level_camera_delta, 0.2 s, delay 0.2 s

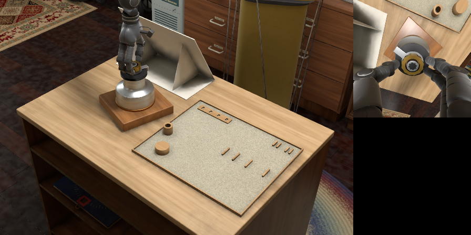R -158 964 1539, 0 100 1, -39 1 -92, 62, tips 0 -43 176, 15 42 178, -15 41 178. Base. Camera 1175, 0 62 78, 100 0 0

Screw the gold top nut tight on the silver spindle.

R499498500500424500500t500499500i500500500m500500500 B500500500
